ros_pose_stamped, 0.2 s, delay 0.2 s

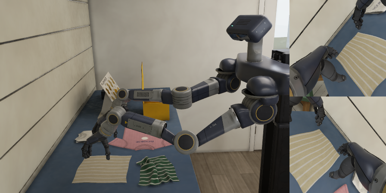R 727 -111 125, 2 0 -100, 94 34 2, 79, tips 15 0 124, 21 94 125, 4 94 125, -12 94 122, -27 94 108. L 734 79 124, 1 0 -100, -94 35 -1, 80, tips 15 0 124, 21 -94 126, 4 -94 125, -13 -95 121, -28 -95 107. Base. Camera 487 1208 728, 2 -96 -29, -100 -1 -4
right_pose: {position: {x: 0.7266, y: -0.1114, z: 0.1248}, orientation: {x: 0.576, y: 0.818, z: 0.007, w: 0.006}}
right_gripper: {position: 0.0795}
right_thumb: {thumb_x: 0.0149, thumb_y: -0.0004, thumb_z: 0.1241}
right_index: {index_x: 0.0211, index_y: 0.0940, index_z: 0.1249}
right_middle: {middle_x: 0.0039, middle_y: 0.0941, middle_z: 0.1251}
right_ring: {ring_x: -0.0124, ring_y: 0.0944, ring_z: 0.1217}
right_little: {little_x: -0.0272, little_y: 0.0935, little_z: 0.1076}
left_pose: {position: {x: 0.7343, y: 0.0792, z: 0.1236}, orientation: {x: -0.571, y: 0.821, z: -0.005, w: 0.003}}
left_gripper: {position: 0.0797}
left_thumb: {thumb_x: 0.0147, thumb_y: 0.0005, thumb_z: 0.1244}
left_index: {index_x: 0.0214, index_y: -0.0943, index_z: 0.1255}
left_middle: {middle_x: 0.0037, middle_y: -0.0940, middle_z: 0.1251}
left_ring: {ring_x: -0.0128, ring_y: -0.0945, ring_z: 0.1214}
left_little: {little_x: -0.0280, little_y: -0.0955, little_z: 0.1068}
base: {forward: 0.0000, left: 0.0000, turn_left: 0.000}

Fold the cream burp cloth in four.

right_pose: {position: {x: 0.7263, y: -0.1115, z: 0.0823}, orientation: {x: 0.576, y: 0.818, z: 0.007, w: 0.006}}
right_gripper: {position: 0.0796}
right_index: {index_x: 0.0211, index_y: 0.0935, index_z: 0.1249}
right_middle: {middle_x: 0.0040, middle_y: 0.0935, middle_z: 0.1251}
right_ring: {ring_x: -0.0124, ring_y: 0.0938, ring_z: 0.1217}
right_little: {little_x: -0.0273, little_y: 0.0955, little_z: 0.1063}
left_pose: {position: {x: 0.7343, y: 0.0795, z: 0.0813}, orientation: {x: -0.570, y: 0.821, z: -0.005, w: 0.003}}
left_gripper: {position: 0.0794}
left_thumb: {thumb_x: 0.0148, thumb_y: 0.0004, thumb_z: 0.1244}
left_index: {index_x: 0.0214, index_y: -0.0945, index_z: 0.1255}
left_middle: {middle_x: 0.0038, middle_y: -0.0942, middle_z: 0.1251}
left_ring: {ring_x: -0.0128, ring_y: -0.0947, ring_z: 0.1214}
left_little: {little_x: -0.0279, little_y: -0.0958, little_z: 0.1071}
base: {forward: -0.0001, left: -0.0001, turn_left: 0.000}
